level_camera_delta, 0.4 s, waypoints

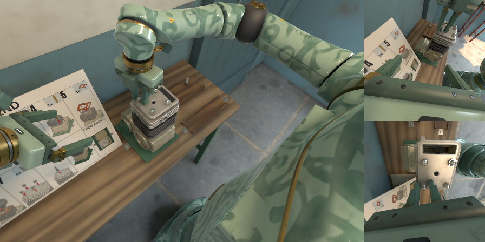R -52 448 362, 0 100 0, 86 0 -52, 23. L -202 434 240, 46 58 67, 83 -1 -56, 110. Base. Camera 1457, 12 83 55, 99 -15 0

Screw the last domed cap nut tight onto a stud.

R499499500500390500500 L500500500500500500501 B500500500
